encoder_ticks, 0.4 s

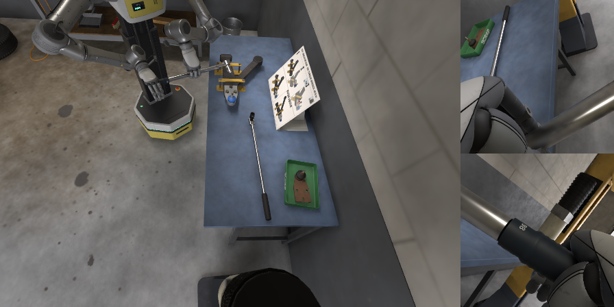R joints 72 65 -114 128 -11 -80 128, 604 -231 153, 47 -3 -88, 88 -12 47, 18, tips 16 34 134, 24 68 135, 6 68 135, -11 68 131. L joints 55 14 -49 105 31 -112 65, 604 -34 193, -20 7 -98, -98 8 21, 0, tips 17 -41 132, 21 -55 134, 6 -55 133, -11 -61 132. Torso joints 785. Base. Camera 1444 -520 1025, -35 36 -87, 63 77 7
2867,2784,747,3509,1922,1139,3507,18,16,34,134,24,68,135,6,68,135,-11,68,131,2675,2205,1493,3244,2404,778,2788,0,17,-41,132,21,-55,134,6,-55,133,-11,-61,132,785,0,0,2048

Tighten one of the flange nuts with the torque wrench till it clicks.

2784,2763,701,3561,1816,1031,3535,18,16,34,134,24,68,135,6,68,135,-11,68,131,2690,2238,1455,3257,2652,744,2908,0,20,-69,119,21,-40,127,6,-50,131,-12,-54,129,786,0,0,2048
